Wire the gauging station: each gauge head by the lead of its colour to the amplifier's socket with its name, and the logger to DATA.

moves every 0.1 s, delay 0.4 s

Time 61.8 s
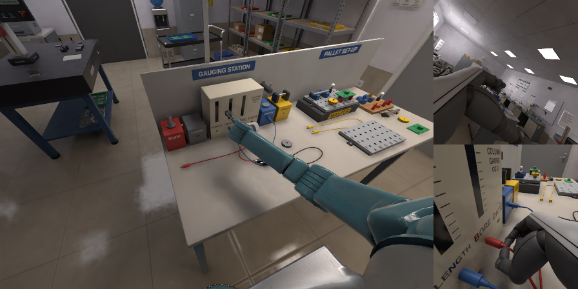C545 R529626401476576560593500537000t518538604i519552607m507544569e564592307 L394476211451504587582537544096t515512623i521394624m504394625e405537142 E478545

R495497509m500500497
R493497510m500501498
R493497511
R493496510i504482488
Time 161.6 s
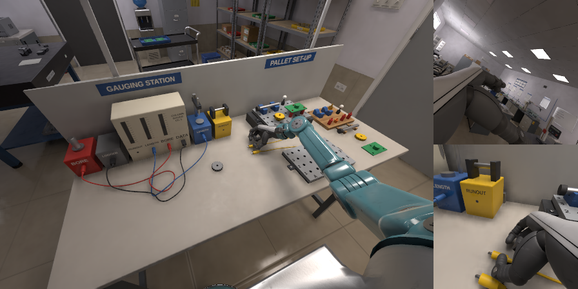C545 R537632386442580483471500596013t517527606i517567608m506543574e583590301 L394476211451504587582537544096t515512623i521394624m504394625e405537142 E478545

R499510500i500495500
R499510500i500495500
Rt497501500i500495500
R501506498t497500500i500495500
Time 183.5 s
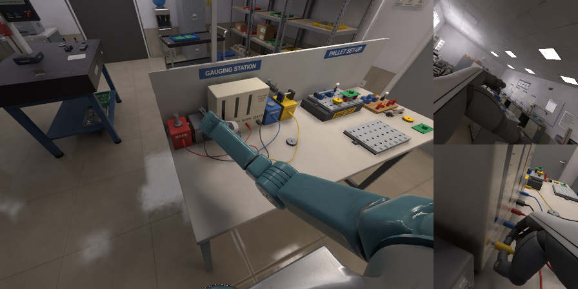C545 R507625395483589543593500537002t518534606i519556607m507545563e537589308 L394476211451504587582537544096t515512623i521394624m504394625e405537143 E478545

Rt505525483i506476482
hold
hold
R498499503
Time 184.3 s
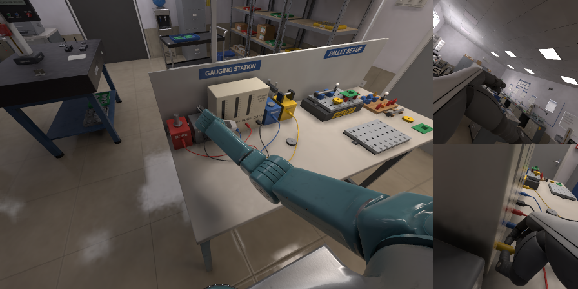C545 R506625397485589544594500533000t516535605i519557607m507545563e533586309 L394476211451504587582537544096t515512623i521394624m504394625e405537143 E478545

Rt504523484i506477483m500501499
Rt503521486i505479485
hold
Rt504524484i506477483
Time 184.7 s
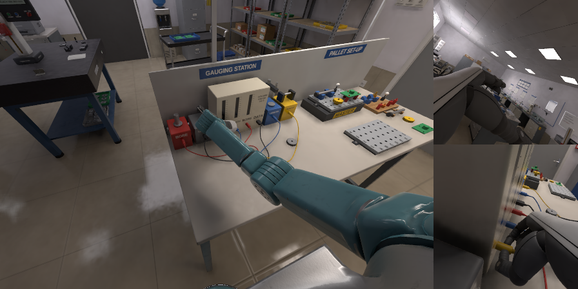C545 R507625396485588544594500533000t517535606i519557607m507545563e534587308 L394476211451504587582537544096t515512623i521394624m504394625e405537142 E478545

Rt504525483i506476482
R500500500
Rt502514492i503486492
Rt500499500i500499500
Ri500501500
Rt500498500
Rt500498499i500501499
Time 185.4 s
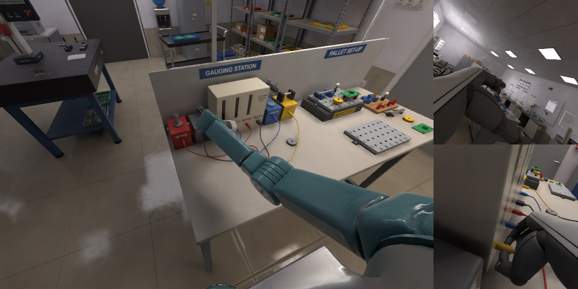C545 R507625396485589544594500533001t517535606i519557607m507546562e534587309 L394476211451504587582537544096t515512623i521394624m504394625e405537142 E478545

Rt500497500i500502499
Rt500493501i499508499m500499504
Rt500494500i499508500m500499506
R500500501t500498500i499505501m500500506
Ri500501501m499500506
R501496498m499499505
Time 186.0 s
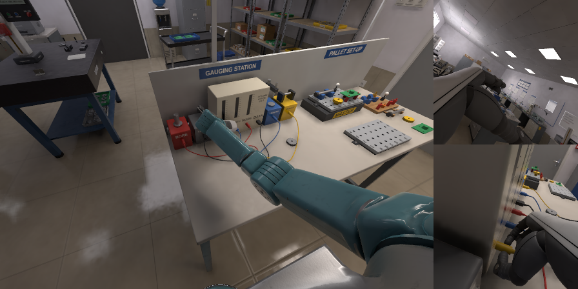C545 R507625396485589544594500533007t517531606i518560607m507545562e534587309 L394476211451504587582537544096t515512623i521394624m504394625e405537142 E478545

R502490494m500499504
R506483488501499501500m500499503
R510476483503497502500m500500502e524515493
R515473479506494503500t500494500i499505500
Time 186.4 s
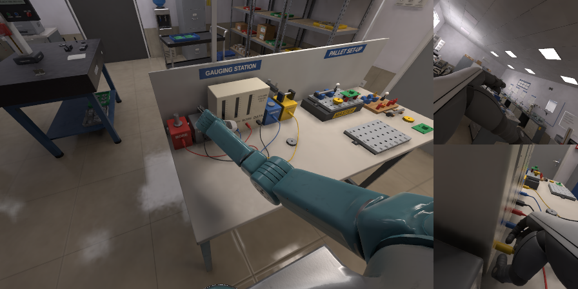C545 R507625397485589544594500533013t517527606i517567608m506544570e534587309 L394476211451504587582537544096t515512623i521394624m504394625e405537142 E478545

R520476477508491505500t498489501i498511500
R523480475510489506500t499488502i498512501
R523480475511488507500
R522480476511488507500
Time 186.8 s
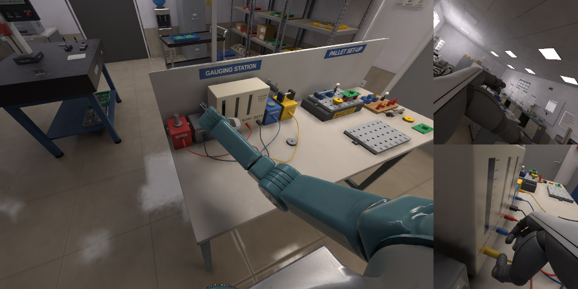C545 R510617391482587546593500535013t517527606i518567608m506543574e539591306 L394476211451504587582537544096t515512623i521394624m504394625e405537142 E478545

R522480476511488507500e550509474
R521481478511488506500
R520482480510489506500
R516486484508491505500
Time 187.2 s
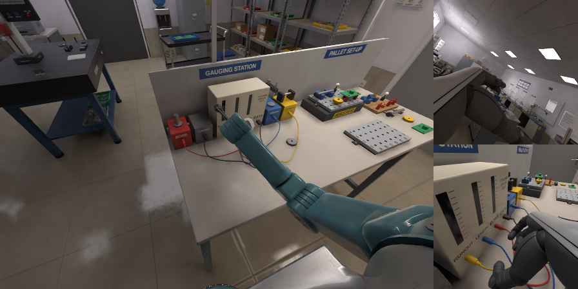C545 R518607381467577554587502550031t516515608i516579609m506544574e558600297 L394476211451504587582537544096t515512623i521394624m504394625e405537142 E478545

R511490488506494503500
R506494493503497502500
R502498497501499501500
R500500500
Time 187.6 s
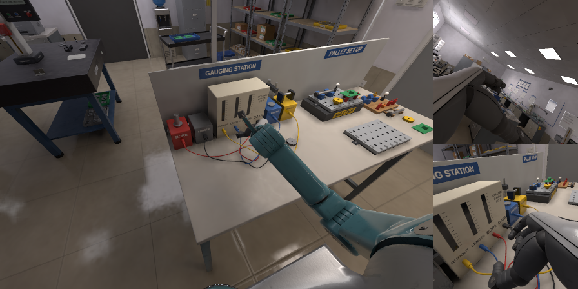C545 R526599373451565558577501564032t516514608i515579609m506544574e577602287 L394476211451504587582537544096t515512623i521394624m504394625e405537142 E478545

hold
hold
hold
hold
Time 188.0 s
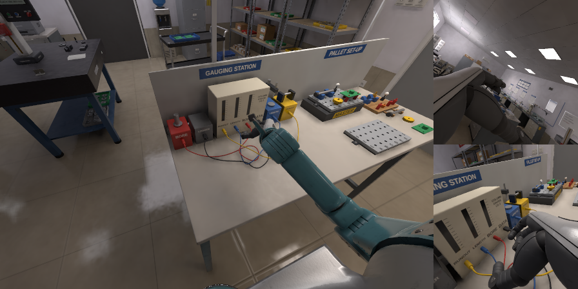C545 R528597370447561559574500567032t516514608i515579609m506544574e584602282 L394476211451504587582537544096t515512623i521394624m504394625e405537142 E478545

hold
hold
hold
hold
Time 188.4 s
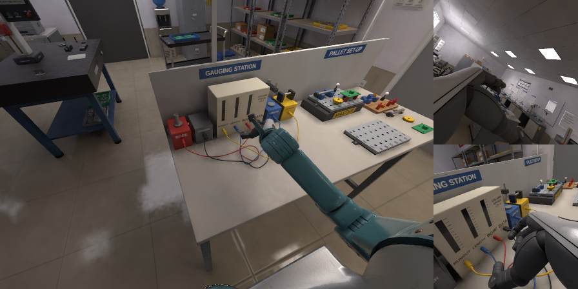C545 R528597370447561559574500567032t516514608i515579609m506544574e584602282 L394476211451504587582537544096t515512623i521394624m504394625e405537142 E478545

hold
hold
hold
hold
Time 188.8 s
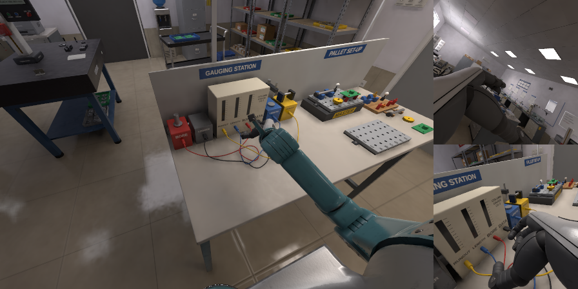C545 R528597370447561559574500567032t516514608i515579609m506544574e584602282 L394476211451504587582537544096t515512623i521394624m504394625e405537142 E478545

done
